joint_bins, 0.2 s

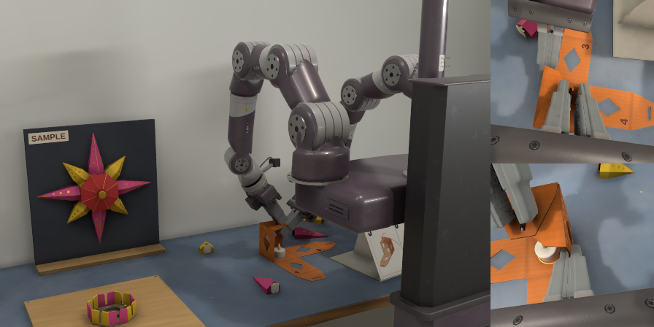R joints -6 59 43 63 84 50 19, 450 20 54, 1 77 -64, 100 0 1, 0. L joints 0 41 36 93 77 37 17, 410 57 112, 0 -58 -81, -100 0 0, 12. Torso joints 810. Base. Camera -966 950 655, 85 -48 -23, -50 -87 0

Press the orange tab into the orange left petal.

128 128 127 128 126 128 130 55 130 124 127 132 124 130 130 44 128 128 128 128
